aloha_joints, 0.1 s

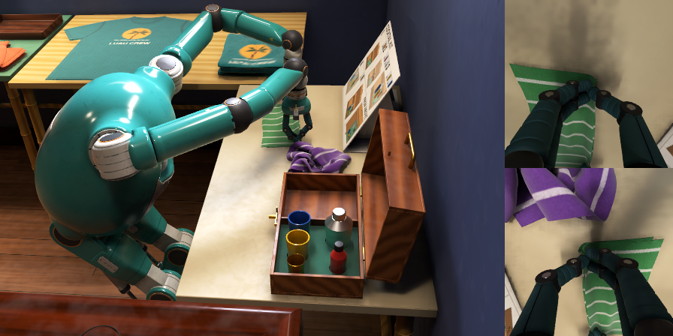R joints 131 -1 -75 39 -87 92 61, 509 209 824, 0 0 -100, -99 -12 0, 0, tips 0 -7 145, 12 3 146, -12 3 146. L joints 106 103 -79 103 -78 81 32, 479 435 820, -1 0 -100, 99 12 -1, 0, tips 0 7 144, 12 -4 145, -12 -4 146. Torso joints 327. Base. Camera 640 -1384 1825, -14 81 -57, 99 13 -6
[1.854, 1.789, -1.379, 1.800, -1.364, 1.422, 0.564, 0.00, 0.000, 0.007, 0.144, 0.012, -0.004, 0.145, -0.012, -0.004, 0.146, 2.284, -0.012, -1.316, 0.677, -1.510, 1.598, 1.056, 0.00, 0.000, -0.007, 0.145, 0.012, 0.003, 0.146, -0.012, 0.003, 0.146, 0.327, 0.000, 0.000, 0.000]

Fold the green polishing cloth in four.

[1.853, 1.789, -1.380, 1.800, -1.367, 1.419, 0.565, 0.02, 0.000, 0.014, 0.144, 0.012, -0.014, 0.145, -0.012, -0.013, 0.146, 2.284, -0.012, -1.316, 0.675, -1.511, 1.597, 1.055, 0.02, 0.000, -0.014, 0.144, 0.012, 0.014, 0.146, -0.012, 0.013, 0.146, 0.327, 0.000, 0.000, 0.000]
